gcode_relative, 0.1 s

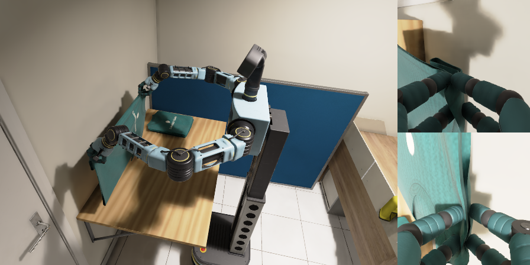R 698 -315 465, 66 0 -75, 75 -2 66, 2, tips 17 -6 130, 19 12 131, -19 9 132, -19 -8 132. L 708 291 464, 66 -4 -75, 75 2 66, 0, tips 18 -5 127, 19 -20 129, -19 -12 132, -19 4 132. Base. Camera 166 992 1259, 8 -78 -62, -98 -17 8

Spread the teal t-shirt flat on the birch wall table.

T1 G91 G1 X-8.9 Y0.5 Z-6.7 A0.5 B0.0 C0.0 S0.0
T2 G91 G1 X-8.9 Y0.2 Z-6.4 A-0.8 B0.1 C0.0 S0.0
